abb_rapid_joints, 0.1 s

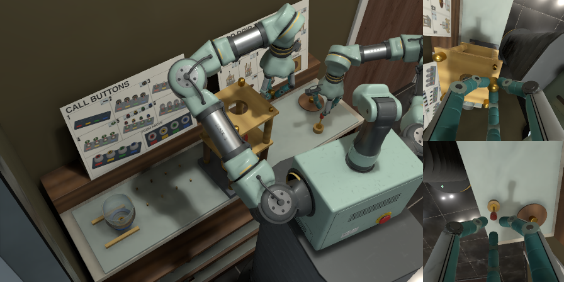R joints 102 50 -110 118 -115 92 -109, 433 -249 138, 0 0 -100, 84 -54 0, 25, tips 0 -21 146, 18 10 147, -18 10 146. L joints 118 18 -75 105 -107 136 -81, 357 46 417, -1 5 -100, -57 -82 -4, 15, tips 0 15 145, 14 -8 145, -13 -8 145. Torso joints 331. Base. Camera -392 571 1345, 56 -25 -79, -41 -91 0
T_ROB_R: MoveAbsJ [102.4,50.5,-110.5,117.6,-115.2,91.7,-109.1], vmax, fine, tool0;
T_ROB_R: g_MoveTo 25.0;
T_ROB_R: Set_thumb [0.0,-20.6,146.5];
T_ROB_R: Set_index [17.5,10.3,146.7];
T_ROB_R: Set_middle [-17.8,10.3,146.4];
T_ROB_L: MoveAbsJ [118.5,18.4,-75.2,104.9,-107.0,135.9,-81.0], vmax, fine, tool0;
T_ROB_L: g_MoveTo 14.9;
T_ROB_L: Set_thumb [0.0,15.3,144.7];
T_ROB_L: Set_index [13.8,-7.8,144.7];
T_ROB_L: Set_middle [-13.1,-7.6,144.8];
Set_torso [330.9];
Set_base [0.0,0.0,0.0];

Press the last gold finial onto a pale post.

T_ROB_R: MoveAbsJ [102.5,50.5,-110.4,117.7,-115.2,91.8,-109.0], vmax, fine, tool0;
T_ROB_R: g_MoveTo 25.3;
T_ROB_R: Set_thumb [0.0,-20.9,146.6];
T_ROB_R: Set_index [17.3,9.9,146.3];
T_ROB_R: Set_middle [-17.5,10.7,146.6];
T_ROB_L: MoveAbsJ [112.7,17.5,-74.0,109.8,-109.4,132.5,-74.9], vmax, fine, tool0;
T_ROB_L: g_MoveTo 18.2;
T_ROB_L: Set_thumb [0.0,-9.8,128.7];
T_ROB_L: Set_index [-18.1,11.2,118.7];
T_ROB_L: Set_middle [18.1,11.1,118.8];
Set_base [-0.1,0.0,0.0];
